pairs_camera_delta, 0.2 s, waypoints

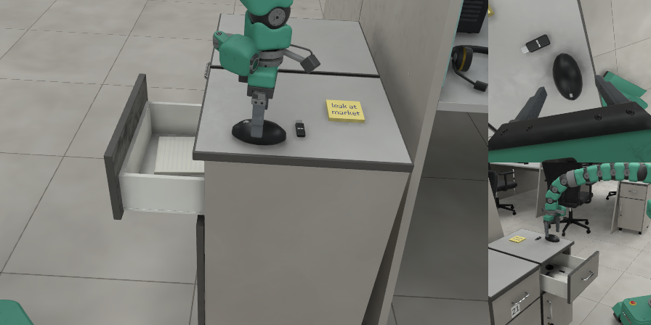R 31 -90 972, -6 79 61, -14 59 -79, 93. Camera 1263, 4 -79 -61

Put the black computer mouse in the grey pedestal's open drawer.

position x=-1 y=+26 z=+23 rotation rx=+0.1 ry=+0.8 rz=+0.3
